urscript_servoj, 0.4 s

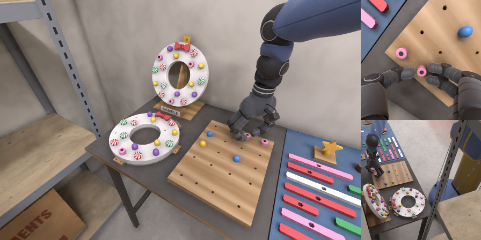R joints 96 25 -119 81 -64 9 22, 876 -160 831, 0 1 -100, -58 82 0, 24, tips 0 -24 159, 15 23 160, -15 23 160. Torso joints 730. Base. Camera 366 -138 1263, 70 34 -62, 43 -90 -1
servoj([1.6694, 0.4302, -2.0768, 1.4168, -1.1133, 0.1520, 0.3837])
rq_move(214)
set_thumb([0.000, -0.024, 0.159])
set_index([0.015, 0.023, 0.160])
set_middle([-0.015, 0.023, 0.160])
set_torso([0.730])
set_base([0.000, 0.000, 0.0000])

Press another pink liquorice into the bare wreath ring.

servoj([1.6638, 0.4304, -2.0773, 1.4153, -1.1089, 0.1471, 0.3822])
rq_move(225)
set_thumb([0.000, -0.019, 0.159])
set_index([0.015, 0.019, 0.160])
set_middle([-0.015, 0.019, 0.160])
set_base([0.000, 0.000, -0.0001])
